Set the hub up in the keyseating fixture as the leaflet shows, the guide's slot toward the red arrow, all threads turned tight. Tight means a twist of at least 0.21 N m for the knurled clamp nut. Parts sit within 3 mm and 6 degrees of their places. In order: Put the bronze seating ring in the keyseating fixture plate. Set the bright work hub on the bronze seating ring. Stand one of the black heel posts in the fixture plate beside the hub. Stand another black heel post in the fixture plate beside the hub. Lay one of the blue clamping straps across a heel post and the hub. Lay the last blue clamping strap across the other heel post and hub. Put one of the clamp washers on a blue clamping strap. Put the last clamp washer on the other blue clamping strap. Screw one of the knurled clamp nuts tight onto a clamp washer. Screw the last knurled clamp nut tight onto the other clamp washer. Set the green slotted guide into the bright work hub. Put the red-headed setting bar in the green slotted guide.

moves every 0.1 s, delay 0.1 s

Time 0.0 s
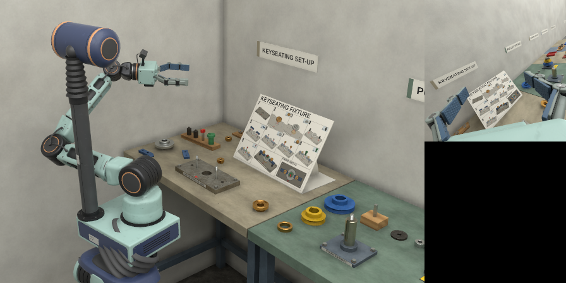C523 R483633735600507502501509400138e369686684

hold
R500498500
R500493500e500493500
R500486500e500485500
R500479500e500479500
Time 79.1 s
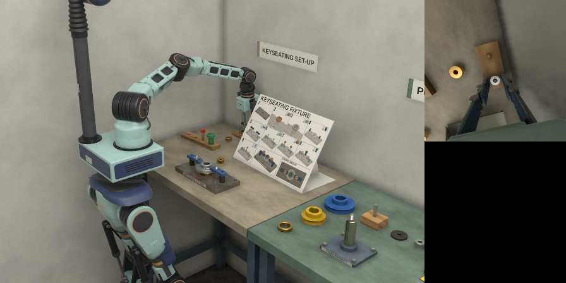C523 R548733840506600504578493562034e468643797

hold
hold
hold
hold
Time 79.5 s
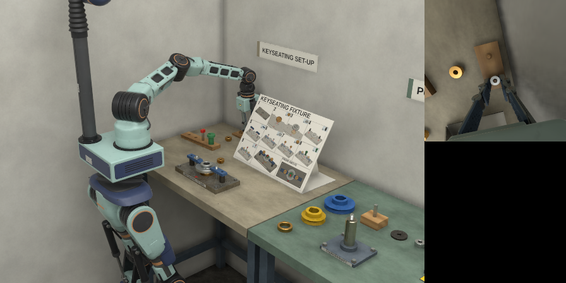C523 R548734840506600504578493562025e468643797

hold
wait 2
R499490497
R498478493
R495466485
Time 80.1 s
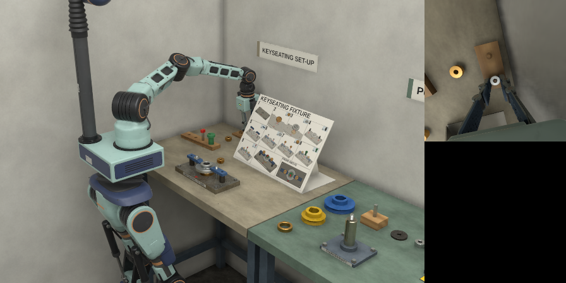C523 R548732839506600504578493562025e468642797

R492459477e481467499
R490454470e478464497
R488453466e478461493
R486457460e478461490
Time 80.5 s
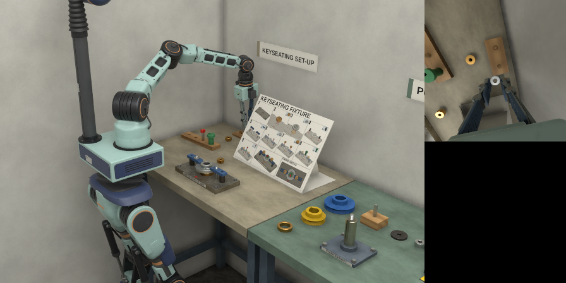C523 R545715830507600505578492562025e460627796

R484462455e477462488
R482471449e477464486
R481479446e479468484
R481488444e481472484
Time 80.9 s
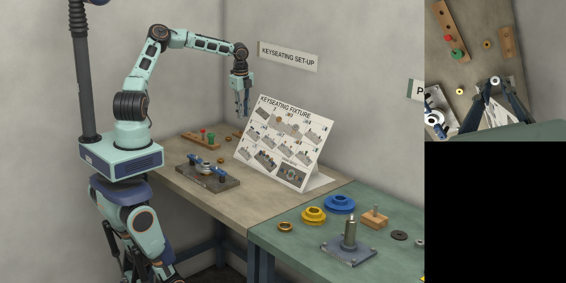C523 R538699811507600505578491562025e449610790

R480494441e484474483
R480497441e486476483
R480498441e489477481
R480498441e491478480
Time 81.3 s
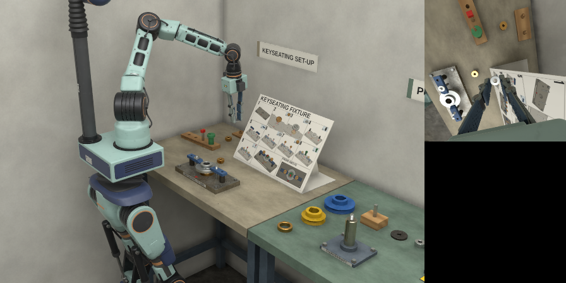C523 R529695786507600505578491562025e441597782

R480499441e493480479
R481502441e496482480
R481507442e501485481
R482516445e508488482
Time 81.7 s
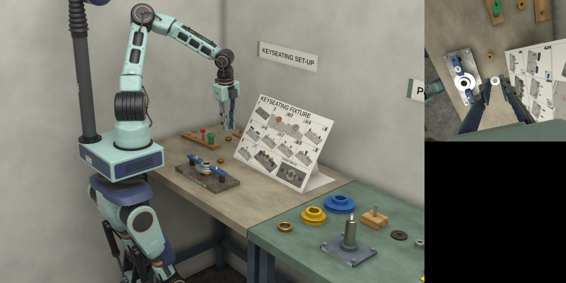C523 R519695757507600505578492562025e438586770

R483523448499500500500e515491484
R486527456e520495488
R488529464
R491527471
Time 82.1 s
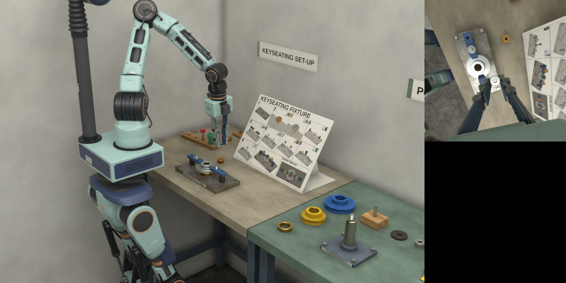C523 R512706737506600505578492562025e447583763

R493522477
R495518484
R497514490
R498508496
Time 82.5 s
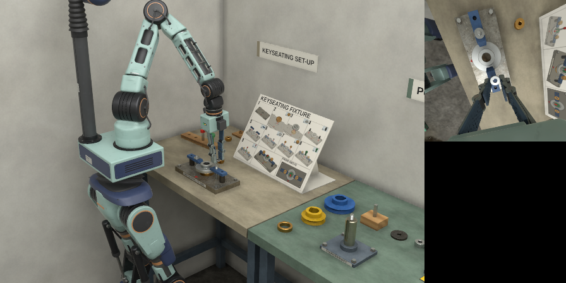C523 R509715728506600504578492562025e455583760

R499502499
hold
hold
hold
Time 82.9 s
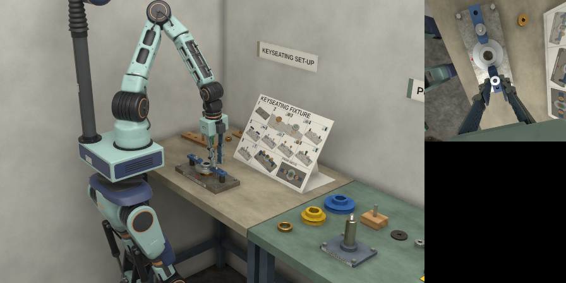C523 R509717727506600504578492562025e456583760

R500502500
R500503500
R500504500
R499504501
R499505500
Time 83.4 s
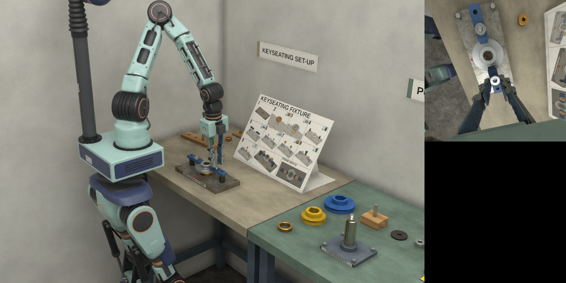C523 R509718727506600504578492562025e457584760

R500505500
R501505500
R500505500
R500505500
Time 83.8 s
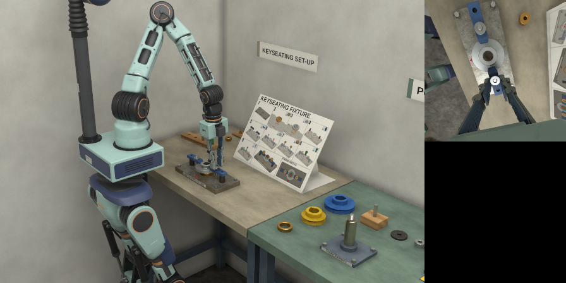C523 R509720727506600504578492562025e459585761

R500505500
hold
hold
hold
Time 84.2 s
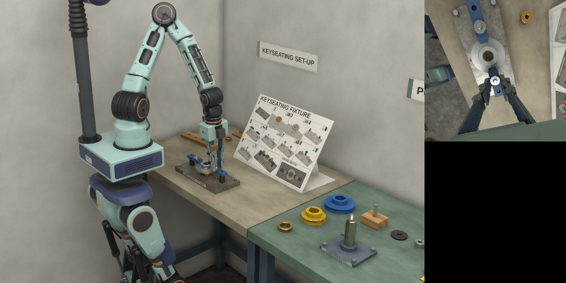C523 R509722727506600504578492562025e460585761

hold
R500501500500500500510
R500500500500500500509
hold
R500500500
hold
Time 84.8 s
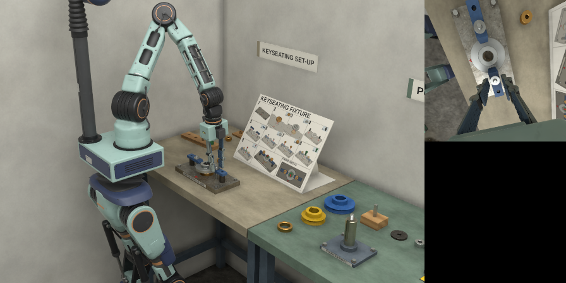C523 R509722727506600504578493562034e460585761

hold
R501492506500498500500
R502484515500495500504e479495505
R503482531500486500500
R505485545499476501506
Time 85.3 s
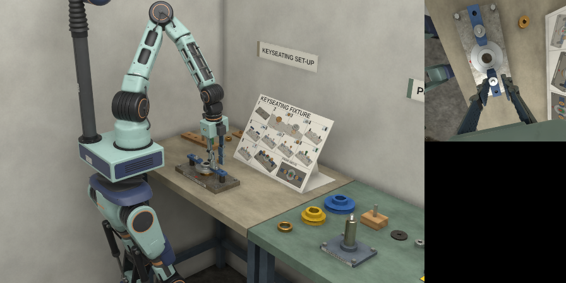C523 R509718730506600505576492564036e456584761

R508488555499466501500
R508492560499458500505e487501506
R508495562500452500500e494503507
R507498560500450500504e501506508
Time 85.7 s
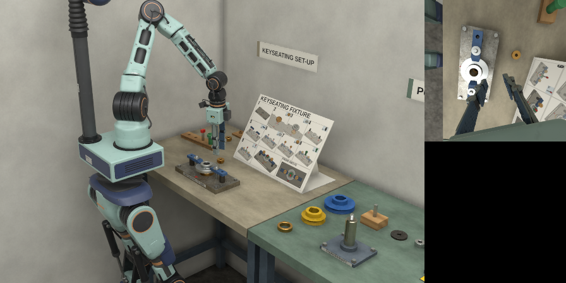C523 R512713753503600505537494593047e447583765

R508500558500449500500e505507509
R507502556500449500503e507509510
R508502555500449499500
R508501555500449499504
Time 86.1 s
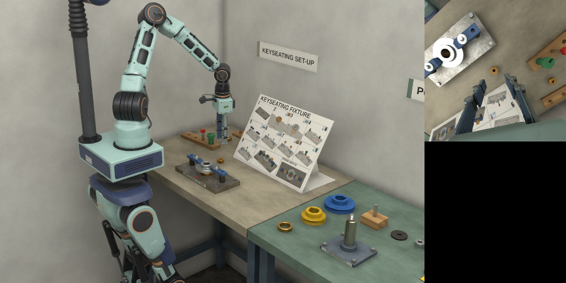C523 R516713782499600503453496588054e449588771

R508502556500449499500
R507504557500449499504e511517515
R507508558501451498500e512521518
R508512557501454498500e514524519
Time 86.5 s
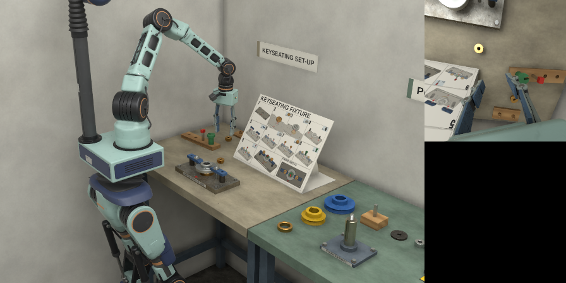C523 R519714806498600501404498529062e454596778

R507518552501460499500
R507521545501467499500
R505521537501476499500
R504519529501483499500
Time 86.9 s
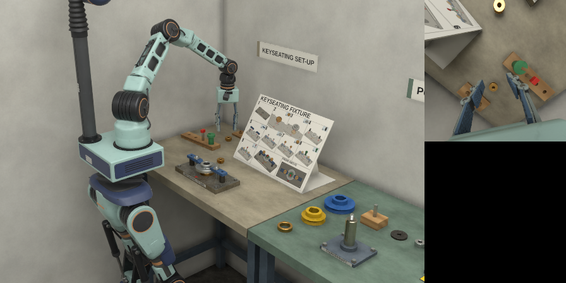C523 R522722828499600500404499473062e461608785

R503516519502490499500
R502513511502495499500
R501508505
hold
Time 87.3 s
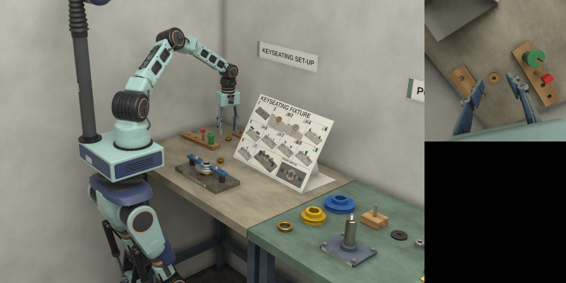C523 R523728835500600501408500460062e463614788

hold
hold
R501506500500501500490
R502511500500501500481
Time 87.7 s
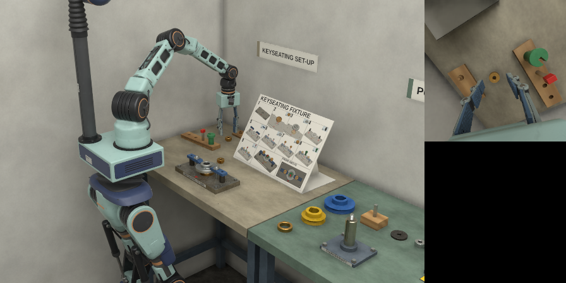C523 R523729836500600501408501460062e464614788

R502514500
R501512500500500500488
R500509500
R500507500
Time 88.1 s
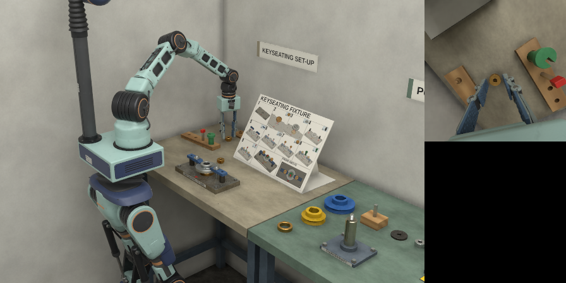C523 R523734836500600501408500461041e465617789

hold
hold
R500500500500500500480
hold
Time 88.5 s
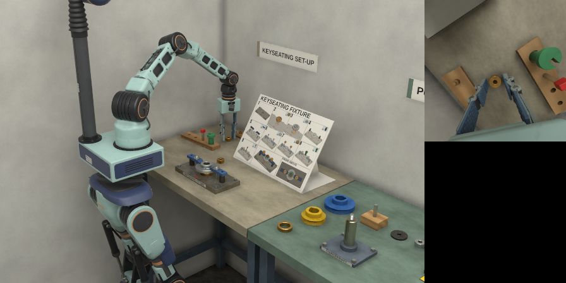C523 R523736836500600501408500461039e465618789

hold
hold
hold
hold
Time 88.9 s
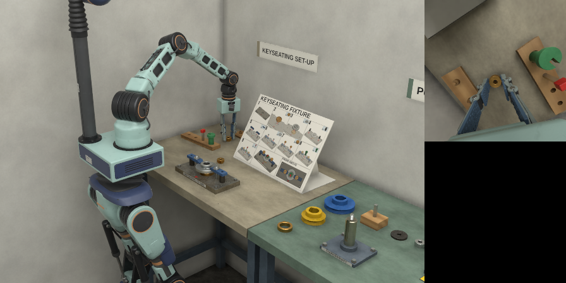C523 R523736836500600501408500461031e465618789

R500490495
R499479488e492482493
R497469478500499500500
R495464468500498500500
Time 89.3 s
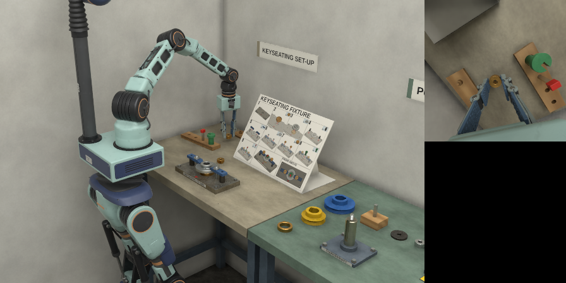C523 R523730832500600501408501460031e464614788

R494461458499497500500
R493463451499496500500
R492471447499495501500
R492480442499495501500e491469468
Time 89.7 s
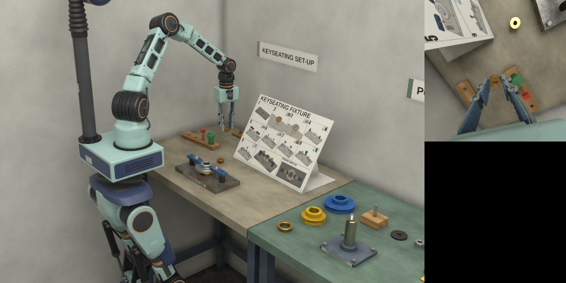C523 R520714814501600502410502456031e459596776

R493487439499495501500
R492492438499495500500
R492495438499495500500
R491497437499495501500
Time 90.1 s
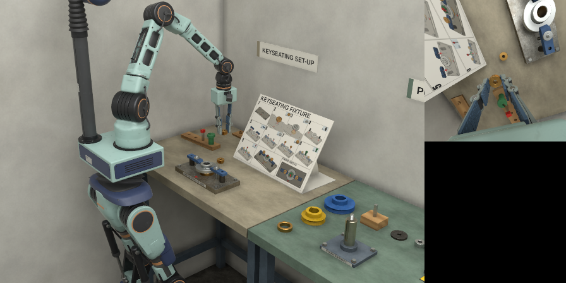C523 R516708784501600502414502448031e455581756

R491497437499495501500
R492497438499495500500
R492499439499496500500
R492502440499496500500
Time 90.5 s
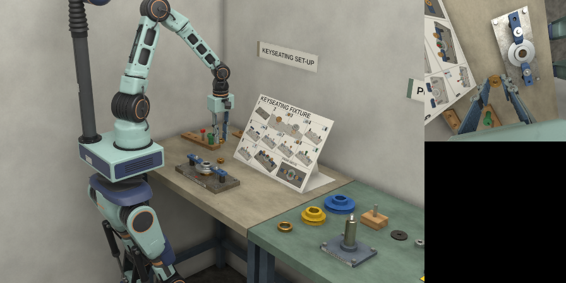C523 R512708756500600502418501442031e453574741

R493505445499497500500e499495482
R493508451499497500500
R494510460
R496510468499499500500
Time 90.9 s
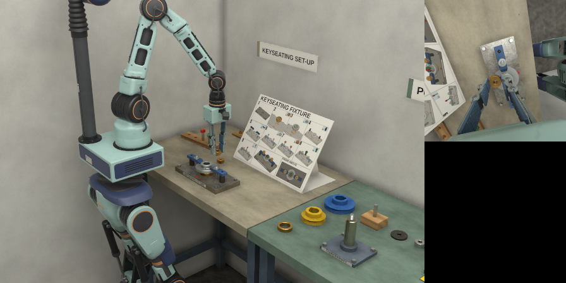C523 R509711735501600502421502439031e454572734

R498510478
R499510486
R499506493
hold
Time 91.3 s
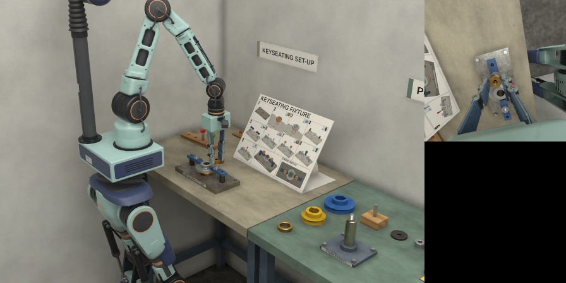C523 R509715728500600501421501438031e457573733

hold
hold
hold
hold
R501501500
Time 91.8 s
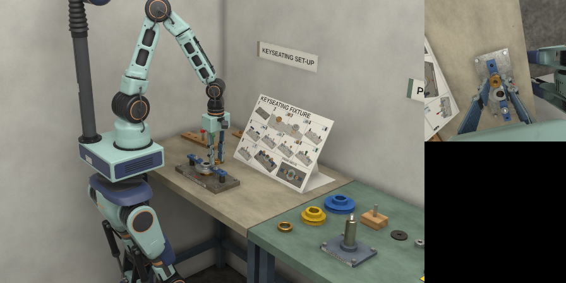C523 R508715728500600501421501438031e457573733

R501502500500499501500
R501503500
R500504500500500501500
R500504500
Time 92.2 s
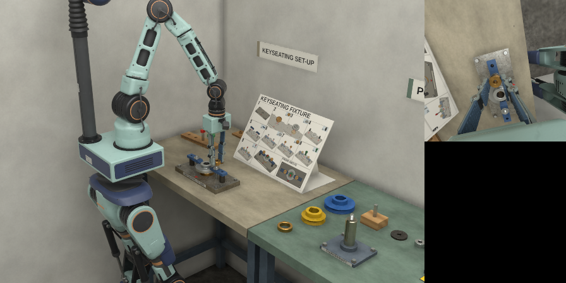C523 R509716728499600501422500438031e459574734

R500504500
R500504500
R500499500
hold
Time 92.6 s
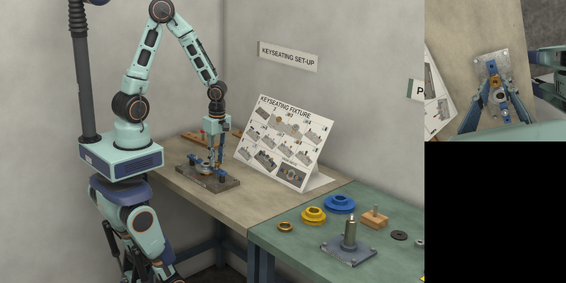C523 R509717728499600501422499438031e460574735

hold
hold
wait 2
R500500500500523500505
R499500500500547500500
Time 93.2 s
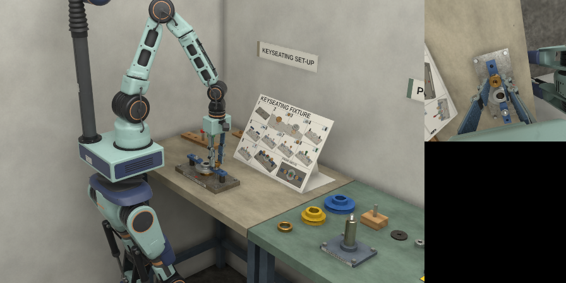C523 R509717728499600501414499449031e460575735

R499500500500555500500
R499500500500555500500e497503515
R499500500500556500500
R498500500500556500500
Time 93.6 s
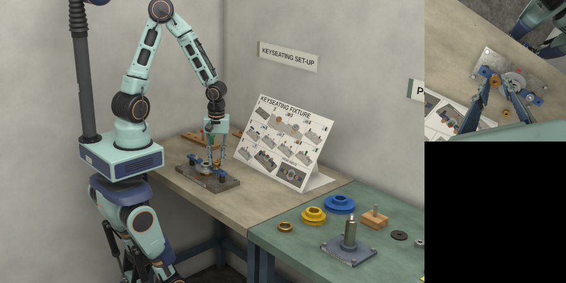C523 R509717727500600502405500531031e459576741

R498500500500555500500e496505518
R498500500500555501500
R498500500500556501500
R498500501500556501500e497510527
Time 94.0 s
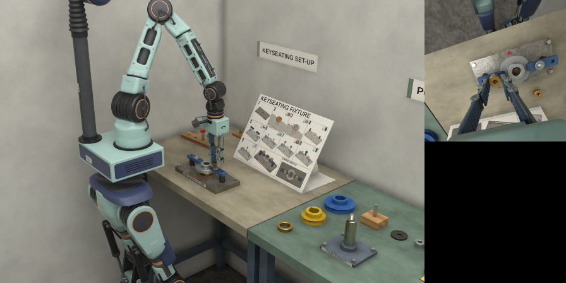C523 R509717727502600502450500586031e458577746

R498500501500556501500
R498500501500556501500e497515530
R498500501501556501500
R498500502500555501500e497519531
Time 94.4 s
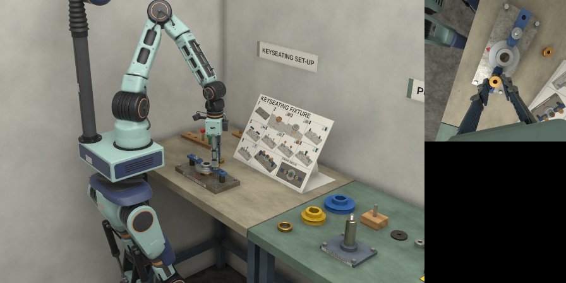C523 R509717727502600500541499591031e456583761

R498500502500556501500
R498500502500555501500e498523531
R499500502501556501500
R499501502500556500500
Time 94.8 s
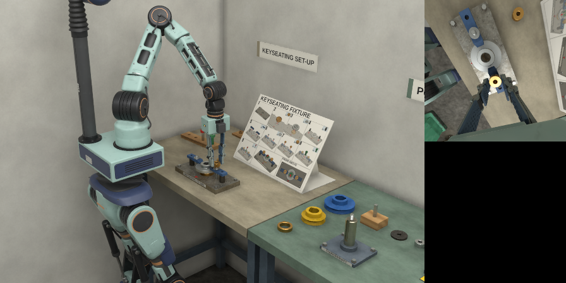C523 R509717728501600499596499530031e455593774

R499501502500555500500e499525525
R500501502500556500500
R500501501501556501500e503526521
R500501501501556501500
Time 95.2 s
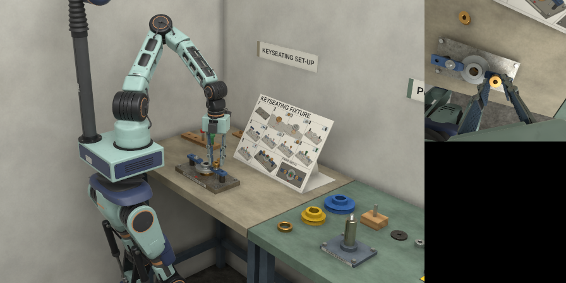C523 R509717728500600499586499449031e455603784

R500501501500556500500
R500501501500556500500
R500501501500556501500e504522513
R500501501500553501500
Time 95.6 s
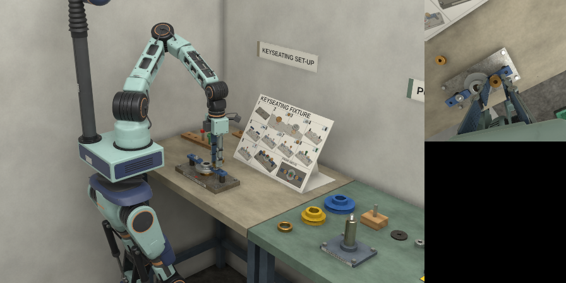C523 R509717728500600499529499404031e456610788

R499501501500538500500
R499501501500522500510
R499501501501510501509e502506504
hold
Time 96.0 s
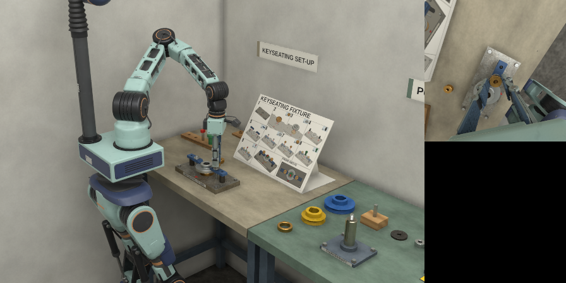C523 R509717728499600500481500402039e457616791

R500500499500500500500
R500500499500496500500
R500500500500476500500
R500500500500456500500
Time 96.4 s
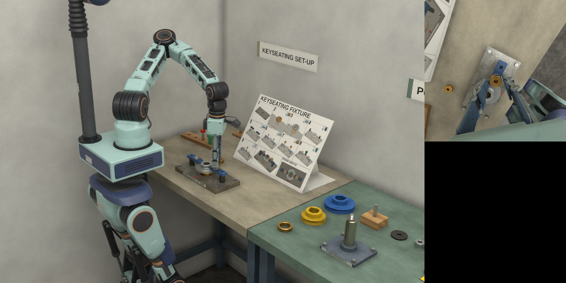C523 R509717728499600500486500401040e458617792

R499500500500447499500e496481490
R499500500500444499500
R500500500500444500500
R500500500500444500500e499479485
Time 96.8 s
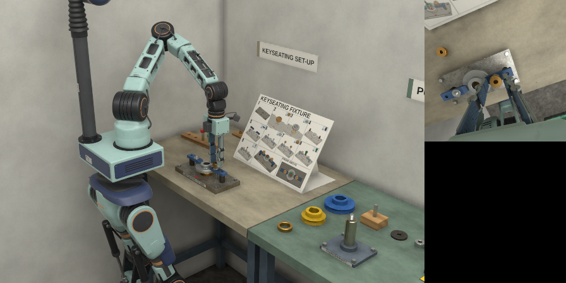C523 R509717728500600500569500428040e456606785

R500500500500444499500
R499500500500445500500e499479482
R500500500500445500500
R500500499500444500500e501479478
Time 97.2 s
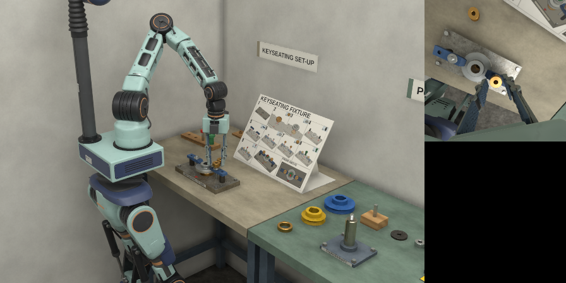C523 R509717728501600500600499503040e456597777

R499500500501444500500
R500500500501444500500e502480476
R500499500500445500500
R500499500499445500500
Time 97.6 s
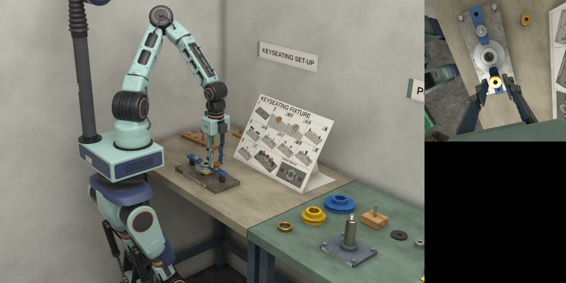C523 R508717728500600501564499577040e457588767

R500500500500445500500
R500500500500444500500e503485474
R500500500500445500500
R500500500500445500500
